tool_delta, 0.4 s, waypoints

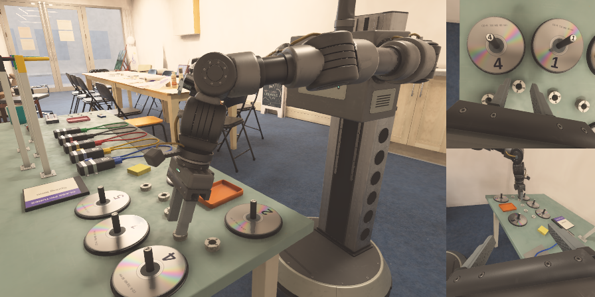R -105 161 1019, 0 35 -94, -89 -43 -16, 110. L -94 316 463, -27 95 -14, -47 0 88, 42. Camera 354, 0 33 94, 100 1 0

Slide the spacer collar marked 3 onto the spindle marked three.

R500500500 L495499515
